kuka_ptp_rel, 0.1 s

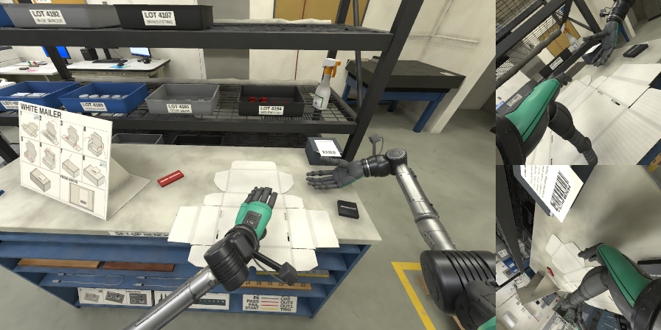R joints 35 32 4 56 86 -89 73, 569 -313 295, 18 98 11, 34 5 -94, 96, tips 15 -12 123, 21 102 125, 4 106 125, -13 107 122, -28 104 102. L joints 20 18 -60 118 -15 -58 43, 409 -105 253, 39 -23 -89, -77 44 -46, 96, tips 15 37 106, 21 -129 107, 4 -130 108, -13 -131 105, -30 -124 85. Torso joints 322. Base. Head -8 36. Camera 110 -13 710, 77 -11 -63, -14 -99 1

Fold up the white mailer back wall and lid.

R: PTP_REL {A1 -0.22, A2 -1.15, A3 1.15, A4 -1.18, A5 0.99, A6 1.18, A7 1.70}
